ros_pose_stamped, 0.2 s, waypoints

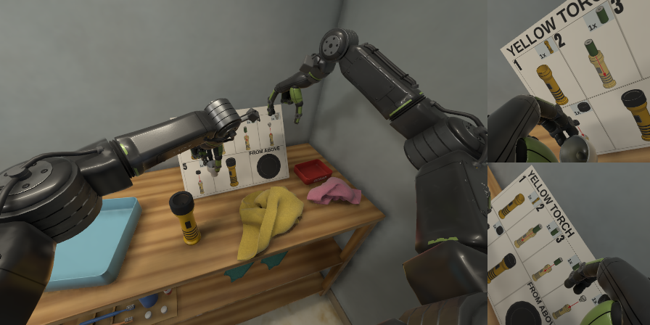R 578 -363 297, 0 1 -100, 90 43 1, 76, tips 15 1 124, 24 92 126, 7 92 125, -10 40 66, -22 39 60. L 572 -120 181, 0 0 -100, -96 -27 0, 35, tips 15 -20 124, 24 -71 125, 5 -69 125, -10 -42 56, -22 -42 51. Base. Head -22 38. Camera 103 -36 553, 73 -29 -62, -37 -93 0
right_pose: {position: {x: 0.5780, y: -0.3632, z: 0.2972}, orientation: {x: -0.534, y: -0.846, z: -0.006, w: 0.002}}
right_gripper: {position: 0.0758}
right_thumb: {thumb_x: 0.0151, thumb_y: 0.0014, thumb_z: 0.1241}
right_index: {index_x: 0.0236, index_y: 0.0920, index_z: 0.1257}
right_middle: {middle_x: 0.0067, middle_y: 0.0924, middle_z: 0.1253}
right_ring: {ring_x: -0.0098, ring_y: 0.0403, ring_z: 0.0664}
right_little: {little_x: -0.0216, little_y: 0.0390, little_z: 0.0597}
left_pose: {position: {x: 0.5720, y: -0.1201, z: 0.1810}, orientation: {x: -0.796, y: 0.606, z: 0.002, w: 0.001}}
left_gripper: {position: 0.0351}
left_thumb: {thumb_x: 0.0150, thumb_y: -0.0203, thumb_z: 0.1244}
left_index: {index_x: 0.0244, index_y: -0.0715, index_z: 0.1254}
left_middle: {middle_x: 0.0054, middle_y: -0.0694, middle_z: 0.1249}
left_ring: {ring_x: -0.0100, ring_y: -0.0425, ring_z: 0.0559}
left_little: {little_x: -0.0217, little_y: -0.0416, little_z: 0.0509}
base: {forward: 0.0000, left: 0.0000, turn_left: 0.000}
head: {pan: -0.384, tilt: 0.665}

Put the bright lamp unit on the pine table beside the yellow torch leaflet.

right_pose: {position: {x: 0.5782, y: -0.3620, z: 0.2975}, orientation: {x: -0.534, y: -0.845, z: -0.008, w: 0.006}}
right_gripper: {position: 0.0753}
right_thumb: {thumb_x: 0.0151, thumb_y: 0.0010, thumb_z: 0.1248}
right_index: {index_x: 0.0235, index_y: 0.0924, index_z: 0.1258}
right_middle: {middle_x: 0.0068, middle_y: 0.0926, middle_z: 0.1253}
right_ring: {ring_x: -0.0100, ring_y: 0.0403, ring_z: 0.0657}
right_little: {little_x: -0.0211, little_y: 0.0390, little_z: 0.0588}
left_pose: {position: {x: 0.5651, y: -0.1255, z: 0.1438}, orientation: {x: -0.795, y: 0.606, z: 0.000, w: 0.001}}
left_gripper: {position: 0.0210}
left_thumb: {thumb_x: 0.0161, thumb_y: -0.0330, thumb_z: 0.1216}
left_index: {index_x: 0.0225, index_y: -0.0634, index_z: 0.1243}
left_middle: {middle_x: 0.0062, middle_y: -0.0644, middle_z: 0.1239}
left_ring: {ring_x: -0.0095, ring_y: -0.0414, ring_z: 0.0567}
left_little: {little_x: -0.0213, little_y: -0.0416, little_z: 0.0509}
base: {forward: 0.0004, left: 0.0003, turn_left: 0.000}
